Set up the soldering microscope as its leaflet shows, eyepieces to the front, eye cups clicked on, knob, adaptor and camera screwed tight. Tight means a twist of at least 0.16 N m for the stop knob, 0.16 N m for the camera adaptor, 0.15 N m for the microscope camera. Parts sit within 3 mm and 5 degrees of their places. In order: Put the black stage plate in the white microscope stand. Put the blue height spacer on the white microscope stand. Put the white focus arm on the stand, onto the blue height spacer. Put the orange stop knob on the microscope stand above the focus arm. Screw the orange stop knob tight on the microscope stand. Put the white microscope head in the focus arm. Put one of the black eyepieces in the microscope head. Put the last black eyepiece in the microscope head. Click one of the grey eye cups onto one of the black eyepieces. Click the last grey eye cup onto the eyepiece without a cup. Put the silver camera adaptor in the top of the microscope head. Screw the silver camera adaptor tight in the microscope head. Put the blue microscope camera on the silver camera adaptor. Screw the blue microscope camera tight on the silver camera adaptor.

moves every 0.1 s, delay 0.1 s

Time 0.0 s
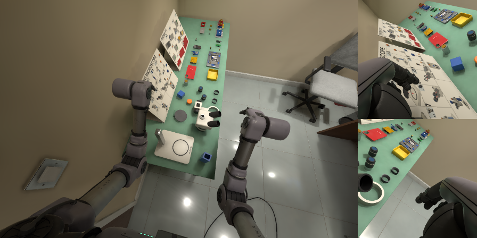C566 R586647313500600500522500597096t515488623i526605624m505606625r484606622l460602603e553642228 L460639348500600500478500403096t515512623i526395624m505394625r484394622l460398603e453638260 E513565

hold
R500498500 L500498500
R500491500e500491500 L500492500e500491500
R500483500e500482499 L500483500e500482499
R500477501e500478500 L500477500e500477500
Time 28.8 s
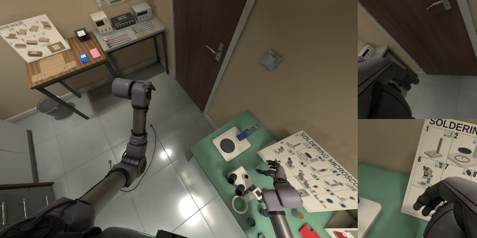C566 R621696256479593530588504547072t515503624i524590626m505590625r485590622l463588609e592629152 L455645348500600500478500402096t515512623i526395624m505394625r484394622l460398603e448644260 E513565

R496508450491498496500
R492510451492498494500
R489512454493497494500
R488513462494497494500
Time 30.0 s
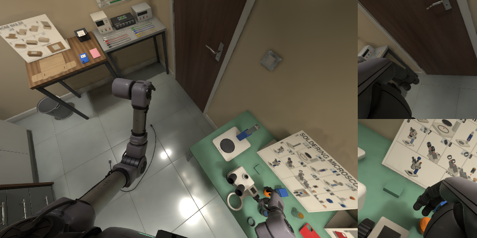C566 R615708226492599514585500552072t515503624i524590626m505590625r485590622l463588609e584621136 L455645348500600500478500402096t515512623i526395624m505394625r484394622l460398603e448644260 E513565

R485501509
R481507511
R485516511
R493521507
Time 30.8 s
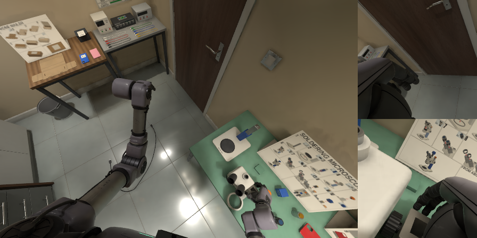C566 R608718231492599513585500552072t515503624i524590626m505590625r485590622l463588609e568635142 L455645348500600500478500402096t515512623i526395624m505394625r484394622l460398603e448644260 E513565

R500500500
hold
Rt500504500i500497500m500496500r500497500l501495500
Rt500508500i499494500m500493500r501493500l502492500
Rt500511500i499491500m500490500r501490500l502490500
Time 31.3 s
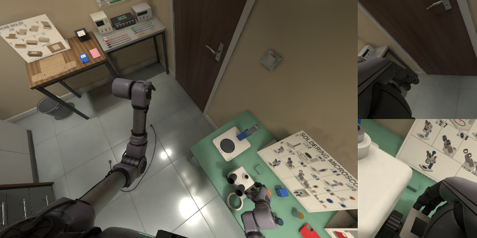C566 R608718231492599514585500552065t515507624i524587626m505587625r486587622l464583609e568635142 L455645348500600500478500402096t515512623i526395624m505394625r484394622l460398603e448644260 E513565

Rt500511500i499490500m500490500r501489500l502490500
Rt500511500i499489500m500489500r501490500l501494500
Rt500510500i499489500m500489500r501490500l501494500
Rt500504499i500498499m500500499r500498500l500499500
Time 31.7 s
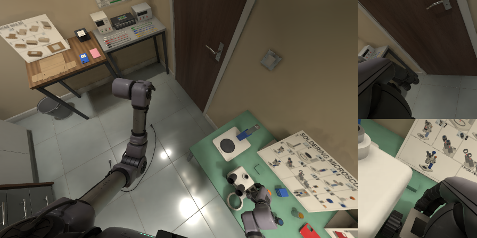C566 R608718231492599514585500552045t515516625i523576626m505576626r487576622l466573609e568635142 L455645348500600500478500402096t515512623i526395624m505394625r484394622l460398603e448644260 E513565

Rt501518496i500493498m500498498r500497499
Rt503532491i499487497m500495498r500495499
Rt503533490i499484497m500492498r500495499l500501500
R503494501t503535490i498481496m500488498
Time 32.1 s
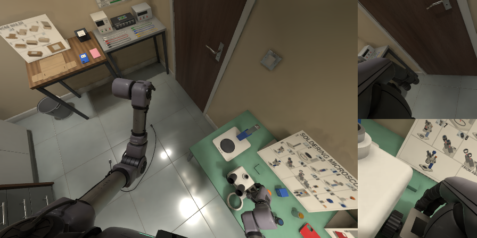C566 R608718231492599513585500552043t515519624i523576625m505577625r487576622l466573609e568635142 L455645348500600500478500402096t515512623i526395624m505394625r484394622l460398603e448644260 E513565

R506485503499499499500i498480496l501497500
R514479508497497498500t503534489
R524480514495495497500t503535489
R532476521494494495500
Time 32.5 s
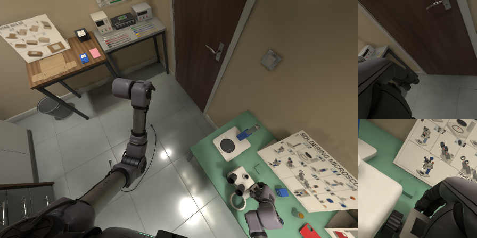C566 R614712234494599509583499556042t515518624i523575625m505576625r487576622l467570609e576632143 L455645348500600500478500402096t515512623i526395624m505394625r484394622l460398603e448644260 E513565

R536473527493493493500
R536471530493491491500
R533469532493491490500
R527466533495492489500
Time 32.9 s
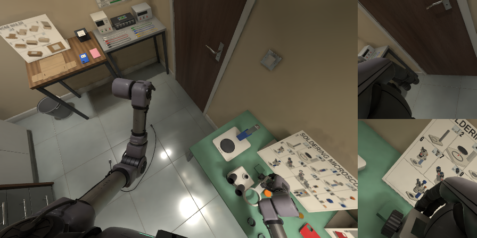C566 R629700246506600500575495566042t515518624i523575625m505576625r487576622l467570609e590631153 L455645348500600500478500402096t515512623i526395624m505394625r484394622l460398603e448644260 E513565

R521462536497493487500
R513461538499495487500
R505461539501497489500
R499460539503500491500
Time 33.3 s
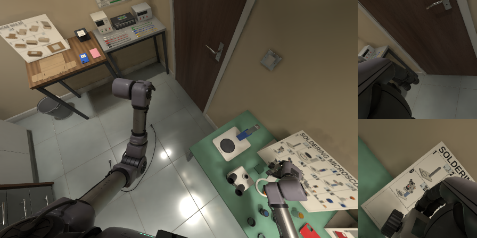C566 R636684262524597500568483571042t515518624i523575625m505576626r487576622l467570609e591636164 L455645348500600500478500402096t515512623i526395624m505394625r484394622l460398603e448644260 E513565

R494460539505502495500
R489460539506504499500
R486461538506505503500
R484462538506506507500
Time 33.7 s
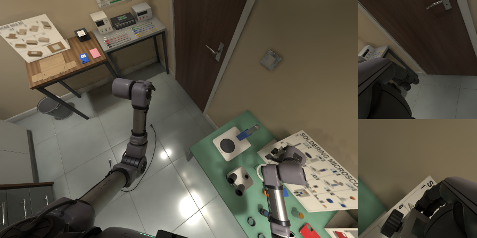C566 R632667279527596507571475566042t515518624i523575625m505575626r487576622l467570609e584645182 L455645348500600500478500402096t515512623i526395624m505394625r484394622l460398603e448644260 E513565

R482464538506506509500
R480465539506505511500
R478469541504505513500
R478473542502505514500t504536489i499482496r500495499
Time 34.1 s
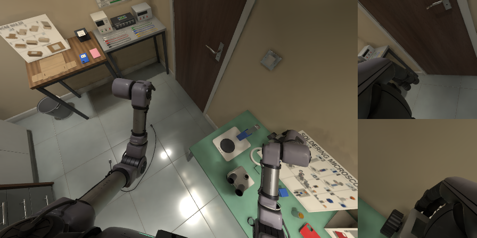C566 R622653296512598514580482557042t515518625i523575625m505575626r487576622l467570609e577649206 L455645348500600500478500402096t515512623i526395624m505394625r484394622l460398603e448644260 E513565

R477477543501505514500
R478485539500504512500
R481494532499503509500
R486505523499502506500
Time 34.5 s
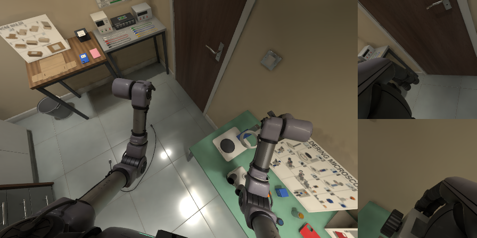C566 R612648313495599514585497552042t516518625i523575625m505575626r487575622l467570609e567645229 L455645348500600500478500402096t515512623i526395624m505394625r484394622l460398603e448644260 E513565

R492516513499501503500
R497518505499501502500t503535489
R499509501
hold
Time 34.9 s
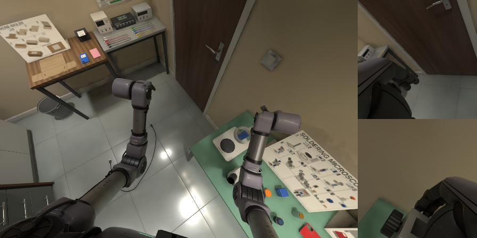C566 R610654316492599513586500551042t515518625i523575625m505575626r487575622l467570609e564645231 L455645348500600500478500402096t515512623i526395624m505394625r484394622l460398603e448644260 E513565

hold
hold
R501500501497499501500
R502502502495498501500
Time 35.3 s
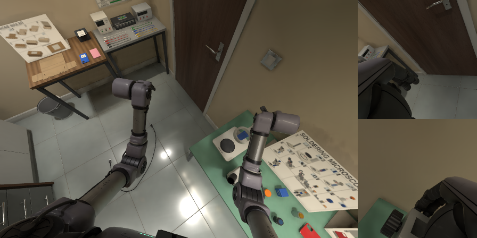C566 R610654316492599512586501551042t515518625i523575625m505575626r487575622l467570609e564644232 L455645348500600500478500402096t515512623i526395624m505394625r484394622l460398603e448644260 E513565

R502503502496498500500
R501505501498499500500
R500509500
R500515500
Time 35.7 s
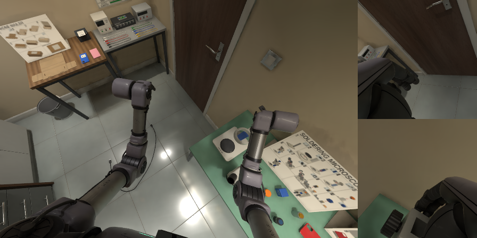C566 R610658317492599508585503553042t515518625i523575625m505575626r487575622l467570609e564644232 L455645348500600500478500402096t515512623i526395624m505394625r484394622l460398603e448644260 E513565

R500521500
R500525500
R500528500
R501528501
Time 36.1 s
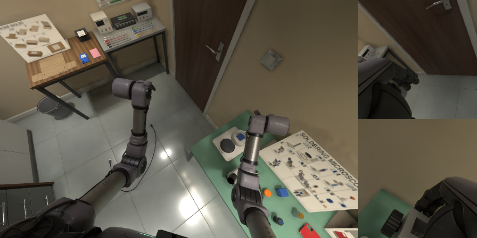C566 R610669316492599508585502553042t515518625i523575625m505575626r487575622l467570609e563646228 L455645348500600500478500402096t515512623i526395624m505394625r484394622l460398603e448644260 E513565

R501528500
R500526500
R500521501
R500515501
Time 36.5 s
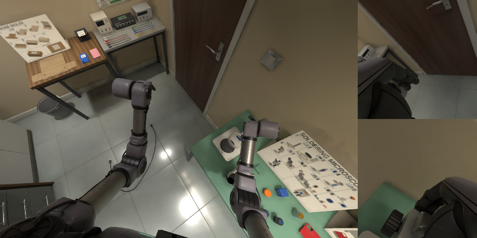C566 R610681316492599508585503553042t515518625i523575625m505575626r487575622l467570609e561648226 L455645348500600500478500402096t515512623i526395624m505394625r484394622l460398603e448644260 E513565

R501506501
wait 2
R500500500t503527493i499487498m500492498r500497499
R500500500500500500500t501509498i500495499m500497499r500499500
Rt500499500i500501500m500501500r500501500
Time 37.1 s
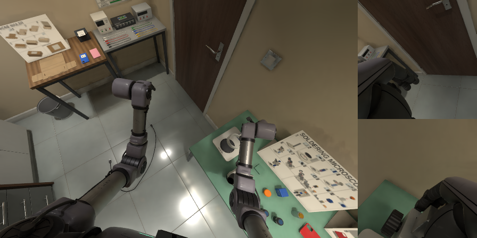C566 R610683317492599508585502553043t516518625i523575625m505576626r487576622l467570609e561648225 L455645348500600500478500402096t515512623i526395624m505394625r484394622l460398603e448644260 E513565

Rl500501500
Ri500501500m500501500r500501500l500502500
Rt500501500i500501500m500501500r500502500
Rt500498500i500503500m500503500r500503500l499504500
Rt500494499i501506500m500506500r499506500l498508500
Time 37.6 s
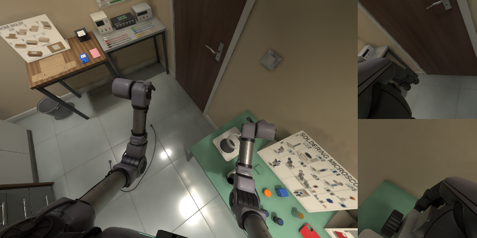C566 R610683317492599508585502553048t515515625i523578625m505578626r486578622l467572609e561648225 L455645348500600500478500402096t515512623i526395624m505394625r484394622l460398603e448644260 E513565

Rt500491499i501509500m500509500r499509500l497512500
Rt500492500i501510500m500510500r499510500l498510501
Ri501506500m500506500r499506500
Ri500501500m500501500r500502500
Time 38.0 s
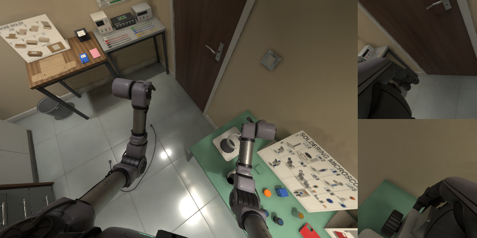C566 R610683317492599508585502553068t515506624i524588625m505588626r486588622l464586610e561648225 L455645348500600500478500402096t515512623i526395624m505394625r484394622l460398603e448644260 E513565

R500498500t500501500r500499500l500502499
R500486500t500501500
R500472500
R501462501l500501500
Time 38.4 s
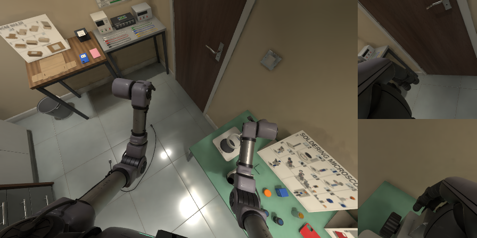C566 R610677316492599509585502553066t515506624i524587625m505587626r486588622l463587609e562648226 L455645348500600500478500402096t515512623i526395624m505394625r484394622l460398603e448644260 E513565

R501460500
R502465498499499500500
R505475495499497501500
R512490488498493501500
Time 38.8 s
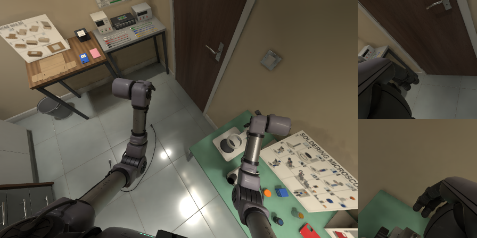C566 R611662316492599508584503554066t515506624i524587625m505587626r486588622l463588609e565645229 L455645348500600500478500402096t515512623i526395624m505394625r484394622l460398603e448644260 E513565

R519503480498488501500
R523514472497483501500
R525520466496478501500
R523526463495475502500
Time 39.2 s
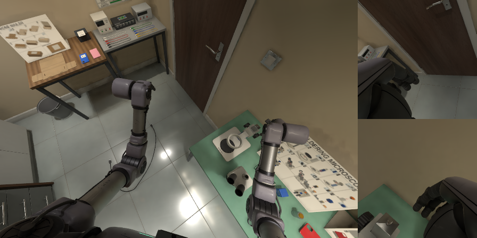C566 R620667304490599501568506573066t515506624i524587625m505587626r486588622l463588610e581645214 L455645348500600500478500402096t515512623i526395624m505394625r484394622l460398603e448644260 E513565

R520531462495473503500
R517533461497474504500
R514533462498477504500
R513534460499479504500
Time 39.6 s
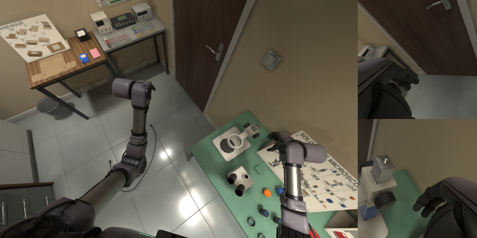C566 R627680288487599490536514592066t515506624i524587625m505587626r486588622l463588610e598638193 L455645348500600500478500402096t515512623i526395624m505394625r484394622l460398603e448644260 E513565

R513534460500480504500
R513532457501481504500
R511530456502482504500
R509528454504482503500
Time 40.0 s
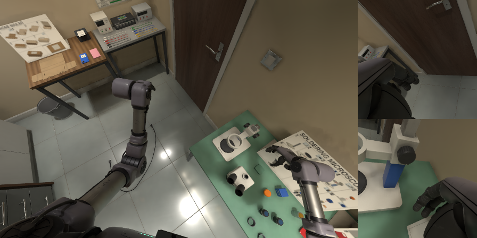C566 R632694270485598487507514599066t515506624i524587625m505587626r486588622l463588610e607627179 L455645348500600500478500402096t515512623i526395624m505394625r484394622l460398603e448644260 E513565

R508526452505483501500
R506524452506485499500
R504524451506486499500
R502522450507488497500
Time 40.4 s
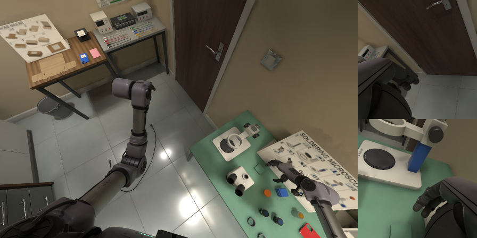C566 R635705249488599492483506598066t515506624i524587625m505587626r486588622l463588610e613616168 L455645348500600500478500402096t515512623i526395624m505394625r484394622l460398603e448644260 E513565

R500520451507490495500
R500518455504493494500
R501517461503495494500
R500517473502496496500
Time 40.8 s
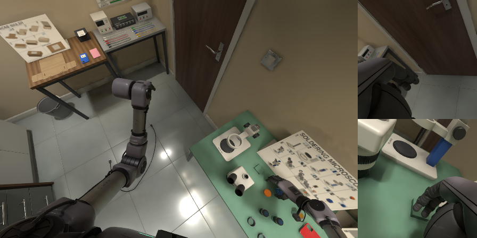C566 R636713230498600499472500596066t515506624i524587625m505587626r486588622l463588610e615607160 L455645348500600500478500402096t515512623i526395624m505394625r484394622l460398603e448644260 E513565

R500517483501498498500
R499511493500499499500
hold
hold
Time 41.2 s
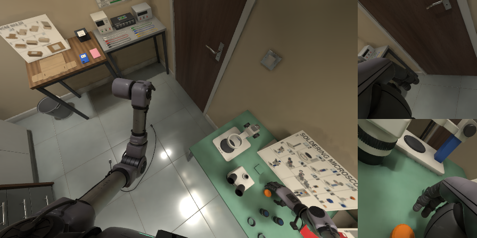C566 R636718225500600500470500595066t515506624i524587625m505587626r486588622l463588610e613610159 L455645348500600500478500402096t515512623i526395624m505394625r484394622l460398603e448644260 E513565

hold
R500510500t500502500i500499500m500498500r500498500l500499500
R501520500t500501500i500499500m500500499r500496500l501496500
R499521500t500510500i500495500m500497499
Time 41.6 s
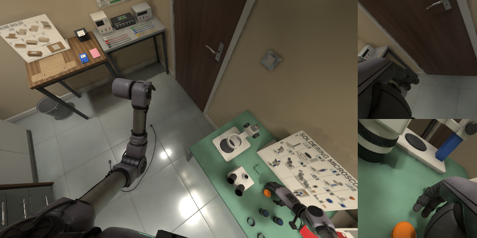C566 R636722225500600500470500595064t515507624i524587625m505586625r486586622l464586610e610616160 L455645348500600500478500402096t515512623i526395624m505394625r484394622l460398603e448644260 E513565

R499516500t500501500i500499500m500499500r500499500l500500499
R500509500t500502500i500499500r500499500l500500499
Ri500499500m500498501
Rm500498500l500499500
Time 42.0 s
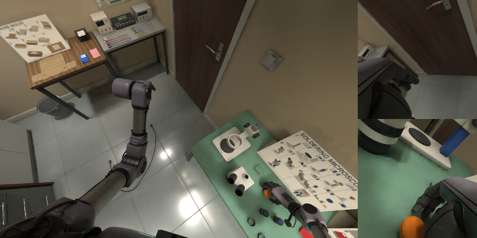C566 R636726225500600500470500595059t515511624i524584625m505585625r486584622l464584609e607621162 L455645348500600500478500402096t515512623i526395624m505394625r484394622l460398603e448644260 E513565

hold
Rt500501500i500499500m500498500r500498500l501496501
Rt500505500i500495500m500495500r500495500l502492500
Rt500508500i499492500m500492500r501492500l502490500
Rt500510500i499490500m500490500r501490500l502490500
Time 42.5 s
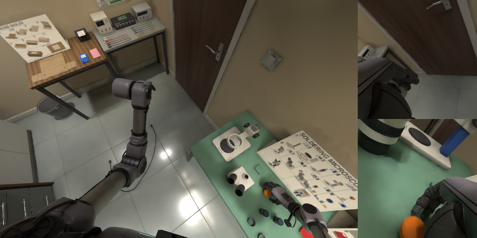C566 R636726225500600500470500595052t515513624i524580626m505580625r486580622l466578609e607621162 L455645348500600500478500402096t515512623i526395624m505394625r484394622l460398603e448644260 E513565

Rt500511500i499489500m500489500r501489500l501495500
Rt500501500i500498500m500499500r500495500
Rt500508498i500496499m500499499r500496500l500498500
Rt501516496i499493498m500498498
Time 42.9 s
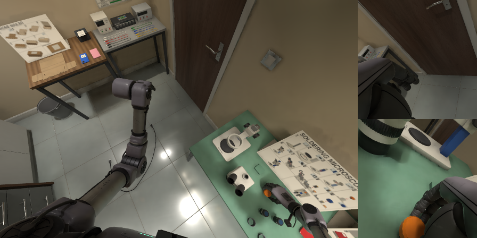C566 R636726225500600500470500595038t515519625i523573626m505573626r487570622l467571609e607621162 L455645348500600500478500402096t515512623i526395624m505394625r484394622l460398603e448644260 E513565

R500498500t502519495i499490497m500495498
R500487502t502517496
R499475506500499501500t502517496i499487497m500492498r500498500l500498500
R497469517500496503500i499487498
